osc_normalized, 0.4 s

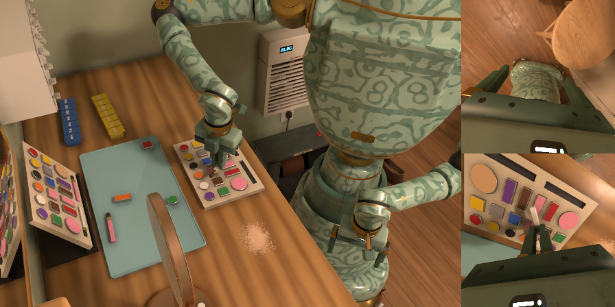R 315 -335 855, -1 -1 -100, 11 99 -1, 9. L 346 59 686, 0 0 -100, 0 -100 0, 110. Base. Camera 1029 -32 1651, -67 -25 -70, -36 93 1

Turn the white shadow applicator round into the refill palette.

[-0.180, 0.346, -0.082, 0.009, 0.007, 0.862, 0.88, 0.000, 0.000, 0.000, 0.000, 0.000, 0.000, -1.00, 0.000, 0.000, 0.000]
